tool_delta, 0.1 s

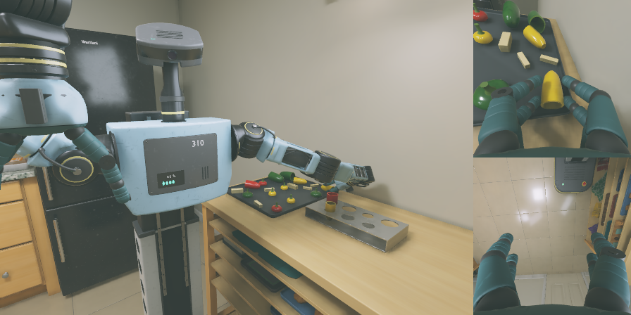R -208 111 265, 0 100 0, 84 0 54, 112, tips 19 -66 131, 19 66 131, -19 66 131, -19 -66 131. L 462 430 1157, -30 51 80, 88 -17 44, 27, tips 19 22 131, 19 -22 130, -19 -24 131, -19 25 131. Base. Camera 1330, 0 23 97, 100 1 0

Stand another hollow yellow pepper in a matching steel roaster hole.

R500500500 L500500500500500500494t500498499i500503499m500507498r500494498 B500500500
